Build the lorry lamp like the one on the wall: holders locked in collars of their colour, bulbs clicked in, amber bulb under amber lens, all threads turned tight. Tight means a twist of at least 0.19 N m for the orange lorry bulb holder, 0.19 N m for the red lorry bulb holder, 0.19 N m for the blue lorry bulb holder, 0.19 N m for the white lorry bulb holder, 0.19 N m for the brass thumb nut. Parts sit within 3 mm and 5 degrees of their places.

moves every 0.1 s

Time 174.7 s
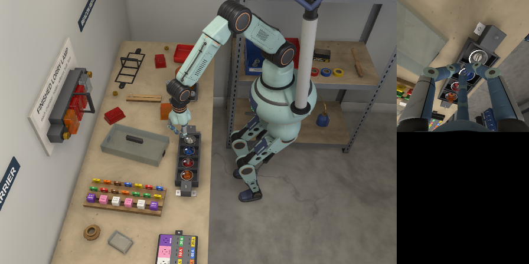C550 R484809506500600500600500492013t500485646i512507646m488507646e536691549

R524509466
R514513479
R506512491
R502506498
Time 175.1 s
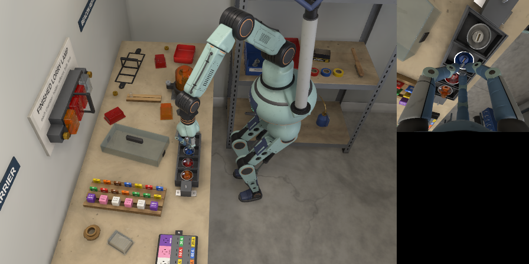C550 R491814496500600500600500493013t500485646i512507646m488507646e537694542

hold
hold
hold
R499500500
hold
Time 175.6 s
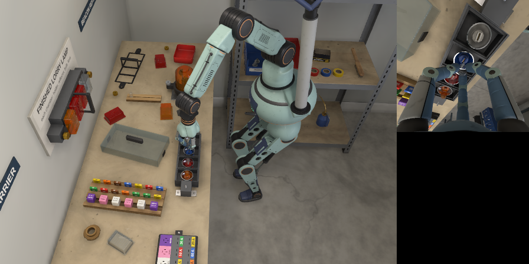C550 R491814495500600500600500493013t500485646i512507646m488507646e537694542

hold
Rt500512494i483492490
hold
hold
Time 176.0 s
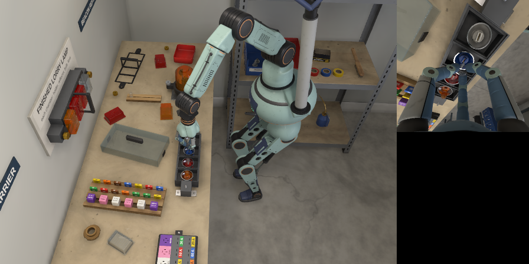C550 R491814495500600500600500493013t500485646i512507646m488507647e537694542

R501506501495501496500
R501511502491502493500
R500511503492502494500
R500508502496502497500
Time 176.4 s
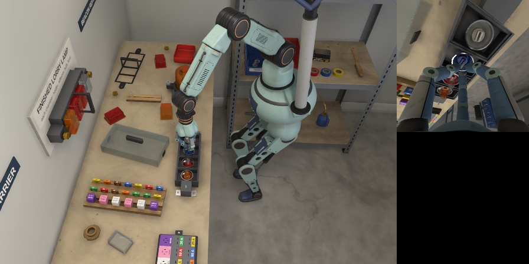C550 R492818496507599490599492490013t500485646i512507646m488507647e534695544

R501506500
R501504500
R499502500
R498501500
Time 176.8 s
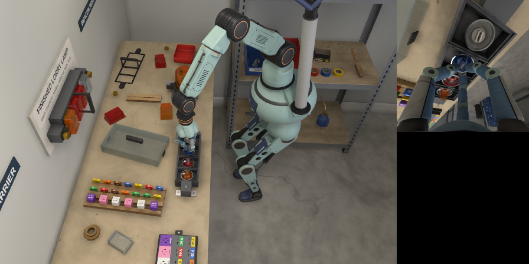C550 R492819496507599490599492490013t500485646i512507646m487507647e533696544

R497501501
R498501501
R500501501500500503500
R502501501501500505500
